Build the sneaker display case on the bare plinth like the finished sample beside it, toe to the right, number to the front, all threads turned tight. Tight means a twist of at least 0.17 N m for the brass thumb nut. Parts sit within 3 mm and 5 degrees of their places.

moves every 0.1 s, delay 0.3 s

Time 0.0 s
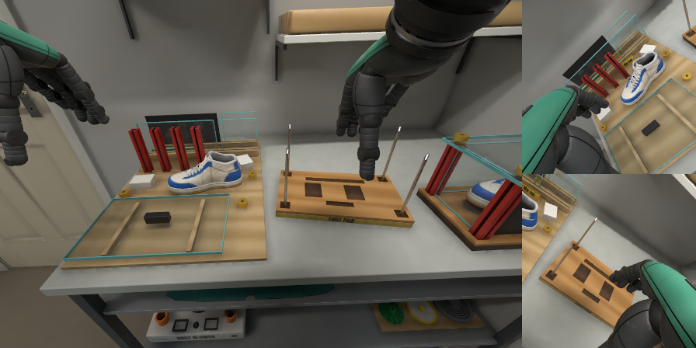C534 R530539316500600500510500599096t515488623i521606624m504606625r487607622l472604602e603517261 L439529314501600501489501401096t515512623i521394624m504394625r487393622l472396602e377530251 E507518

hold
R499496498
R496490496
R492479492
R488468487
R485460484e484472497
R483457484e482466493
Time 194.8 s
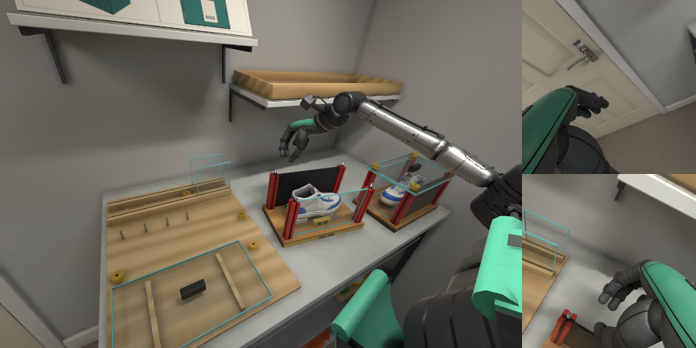C532 R525576394477597493457496590022t515528624i524565625m506565626r490540566l479539559e600546310 L384534253500600501566501425096t515512623i521394624m504394625r487393622l472396602e390543172 E458526

R447515505503498493500e466485528
R448512513504497493500e458482530
R448508518504497493500e452481529
R449507519503498494500e448484525
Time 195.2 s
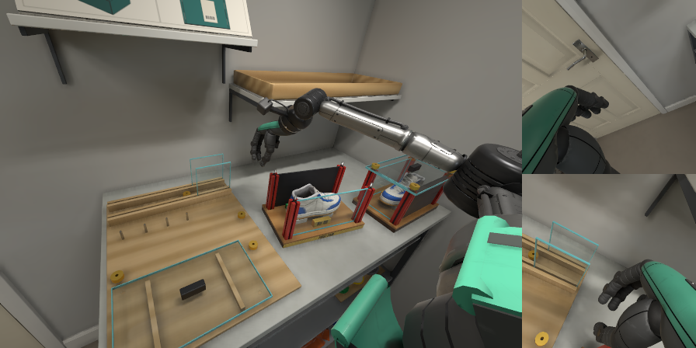C532 R504579391484599495454497589022t515528624i524565625m506565626r490540566l479539559e592542318 L384534253500600501566501425096t515512623i521394624m504394625r487393622l472396602e390543172 E458526

R449504519503499495500
R452503517503499495500
R464503512503498496500
R477502508502499497500
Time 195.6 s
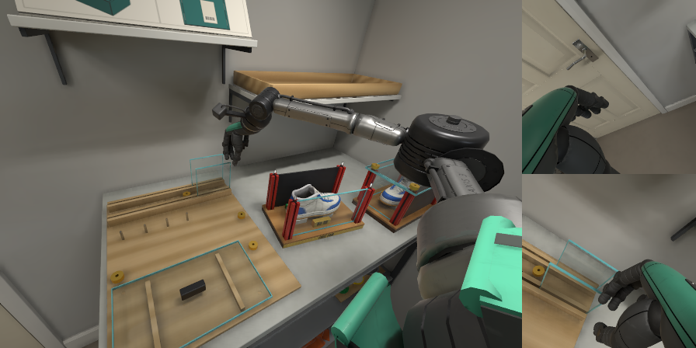C531 R483583397493600498451498587022t515528624i524565625m506565626r490540566l479539559e573536330 L384534253500600501567501425096t515512623i521394624m504394625r487393622l472396602e390543172 E458526

R491501504
R497500502501500500500
R501500501501500500500
R501500500
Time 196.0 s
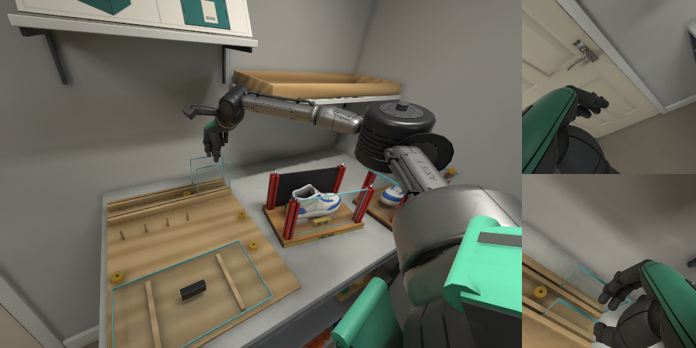C531 R470585402499600501449499586022t515528624i524565625m506565626r490540566l479539559e556534334 L384534253500600501566501425096t515512623i521394624m504394625r487393622l472396602e390543172 E458526

hold
R501503499
R502509499501500501500
R502517499
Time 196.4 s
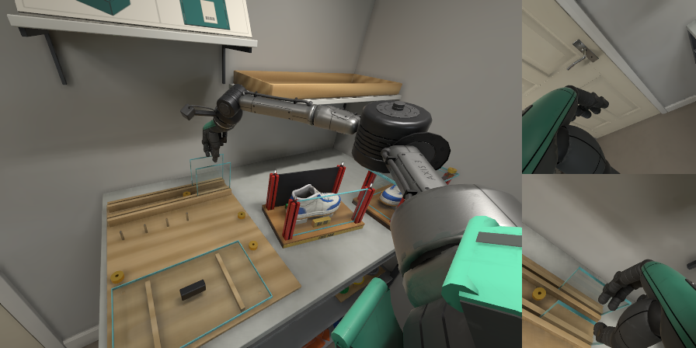C531 R470585402499600502449498586022t515528624i524565625m506565626r490540566l479539559e555534334 L384534253500600501566501425096t515512623i521394624m504394625r487393622l472396602e390543172 E458526

R502524500
R501524500501499500500
R501519499e501502500
R500510499
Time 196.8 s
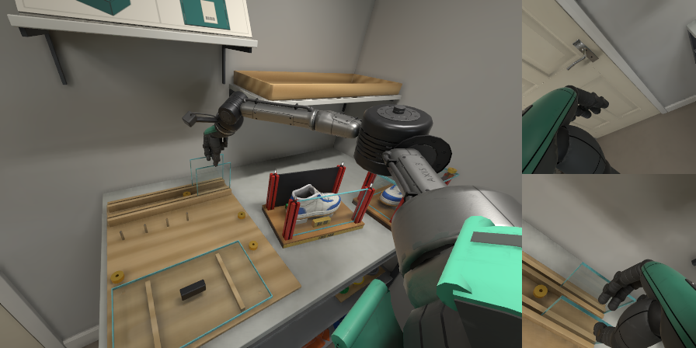C531 R470589402498600503449497586022t515528624i524565625m506565626r490540566l479539559e556535335 L384534253500600501566501425096t515512623i521394624m504394625r487393622l472396602e390543172 E458526

hold
hold
hold
R500500500t500504500i500495500m500494500
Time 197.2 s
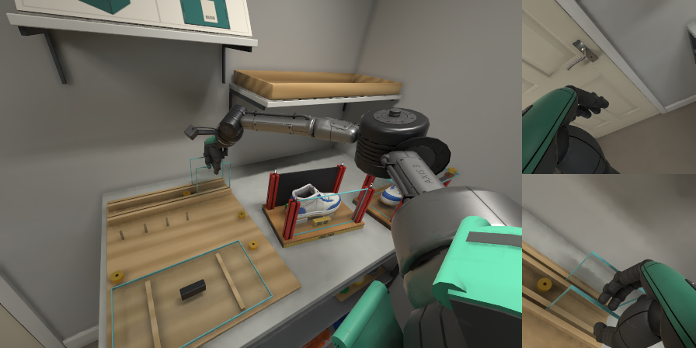C532 R470596402498600503448496585022t515528624i524565625m506565626r490540566l479539559e556536335 L384534253500600501566501425096t515512623i521394624m504394625r487393622l472396602e390543172 E458526

hold
Rt500504500i499494500m500494500
Rt500504501i499494500m500494500
Rt500503501i500494500m500494500
Rt500504500i500494500m500494500
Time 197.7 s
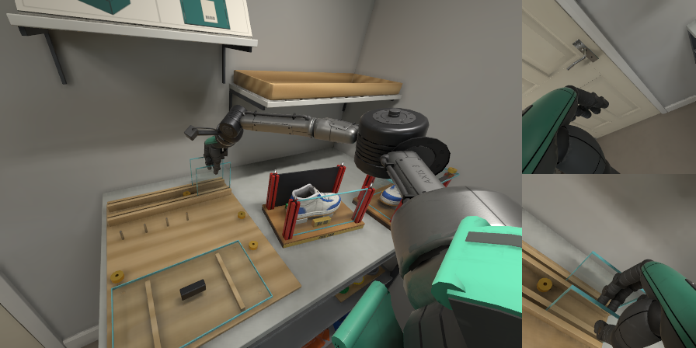C532 R470596402498600503448496585015t515532624i524561626m507560626r490540566l479539559e556536335 L384534253500600501566501425096t515512623i521394624m504394625r487393622l472396602e390543172 E458526

Rt500506500i500494500m500494500
Rt500507499m500496499
Rt500502499i500498499m500498499
Rt501506498i499497499m499497498r500500499
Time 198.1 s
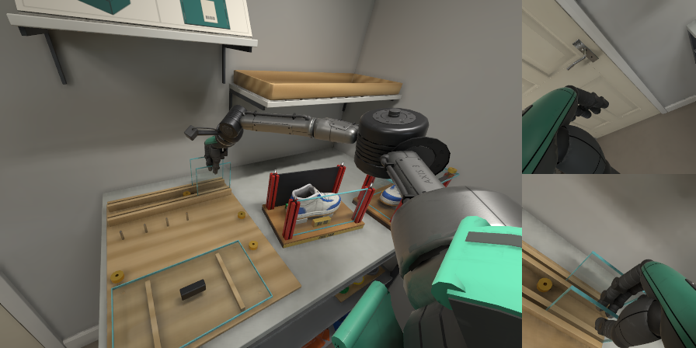C532 R470596402498600503448496585004t515535625i524555626m507554626r490540566l479539559e556536335 L384534253500600501566501425096t515512623i521394624m504394625r487393622l472396602e390543172 E458526

R500495500t501510496i499495498m499495497r500500497l500501498
R500487500t501513496i498495498m499494497l501500497
R500477500500499500500r500500497
R501469499500495500500i499494498m500493497r500500497l501500497
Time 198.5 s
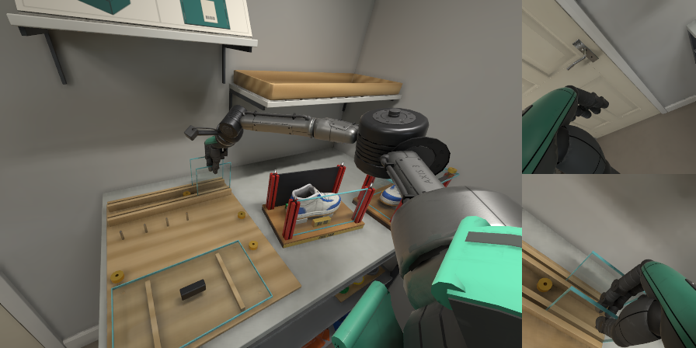C532 R470596402498600503448496585001t515537625i524553626m506552626r490540565l479539559e556536335 L384534253500600501566501425096t515512623i521394624m504394625r487393622l472396602e390543172 E458526

R504463496500490500500r500500497
R508461492500485500500r500500497l500500498
R513462486501481500500r500500497l500500498
R519462480501479499500
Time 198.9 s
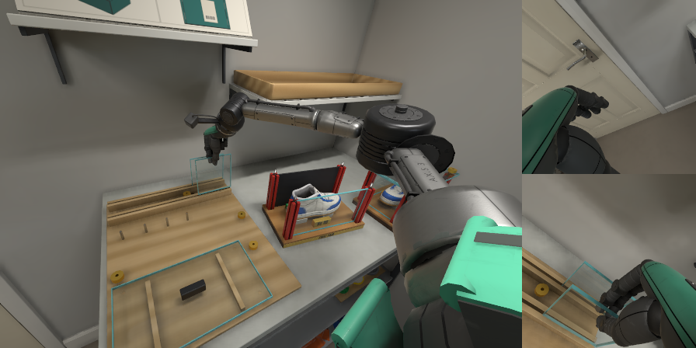C532 R471587402498600503445496583000t515538624i524553626m507552626r490540562l479539555e557535334 L384534253500600501566501425096t515512623i521394624m504394625r487393622l472396602e390543172 E458526

R524463473501479499500
R529464468500479499500r500501498l500501499e534498486
R532467465500480499500
R534468466499479499500
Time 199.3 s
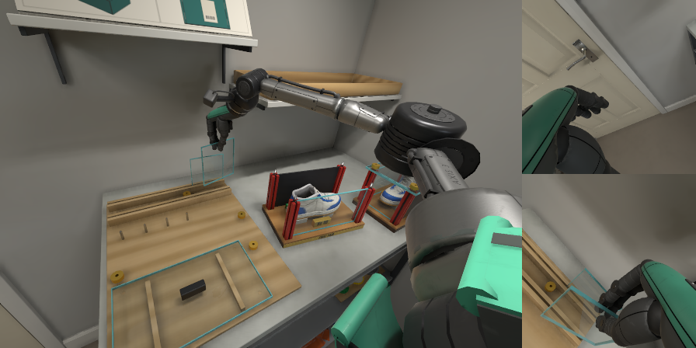C532 R476572395498600504425496566000t515537625i524552626m507552626r490540559l479539553e565533332 L384534253500600501566501425096t515512623i521394624m504394625r487393622l472396602e390543172 E458526

R536470470499479499500r499501499l500501499
R540470476500479499500
R543472481500479499500
R546473486500479499500r500502499l500501499
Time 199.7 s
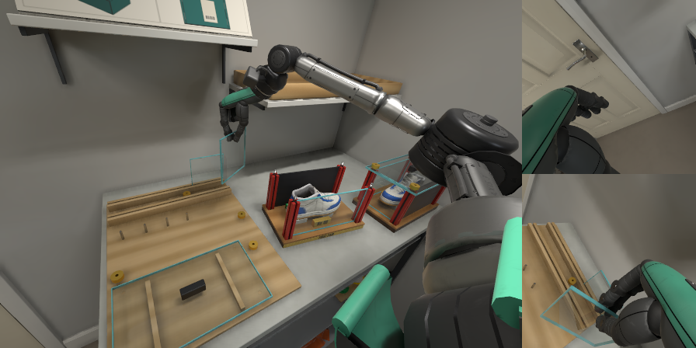C532 R489558382497600504409496542000t515537625i524552626m507552626r490541557l479540552e578533327 L384534253500600501566501425096t515512623i521394624m504394625r487393622l472396602e390543172 E458526

R546478489499479499500
R543484491499480499500
R537493493500480499500
R531502495500479499500
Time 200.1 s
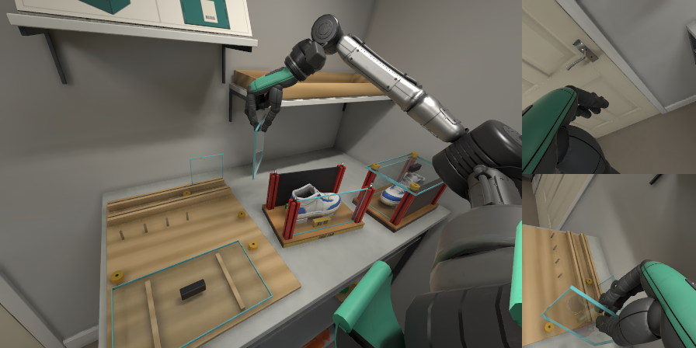C532 R506547375497600505401496515000t515537625i524552626m507552626r490542556l478541551e587536322 L384534253500600501566501425096t515512623i521394624m504394625r487393622l472396602e390543172 E458526

R524512496500479499500
R516519497500480499500
R510521498500483499500
R505517499500488499500
